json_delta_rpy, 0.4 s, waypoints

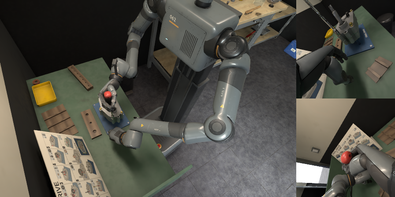R 506 12 1134, 25 97 0, 91 -23 -35, 0, tips 18 44 121, 24 55 124, 6 50 123, -14 61 121. L 515 70 879, 0 0 -100, -22 97 0, 58, tips 16 -9 124, 27 -84 125, 6 -84 125, -13 -40 67. Base. Camera 698 392 1807, -42 -39 -82, -77 62 10

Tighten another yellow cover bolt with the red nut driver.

{"right": {"position": {"x": 5.4, "y": -1.0, "z": -0.5}, "rotation": {"roll": 0.8, "pitch": 1.0, "yaw": -11.8}, "thumb": {"thumb_x": -0.3, "thumb_y": 3.7, "thumb_z": -1.3}, "index": {"index_x": -0.2, "index_y": -6.3, "index_z": -1.8}, "middle": {"middle_x": 0.0, "middle_y": 1.1, "middle_z": -0.2}, "ring": {"ring_x": 0.0, "ring_y": -1.2, "ring_z": -0.7}}, "left": {"position": {"x": -1.3, "y": 1.3, "z": 0.8}, "rotation": {"roll": -0.1, "pitch": -0.1, "yaw": 0.0}, "grip": 0.61, "thumb": {"thumb_x": 0.1, "thumb_y": 0.3, "thumb_z": 0.0}, "index": {"index_x": 0.5, "index_y": -0.2, "index_z": 0.0}, "middle": {"middle_x": 0.0, "middle_y": -0.2, "middle_z": 0.0}, "ring": {"ring_x": 0.0, "ring_y": 0.0, "ring_z": 0.1}}, "base": {"forward": 0.1, "left": 0.0, "turn_left": 0.0}}
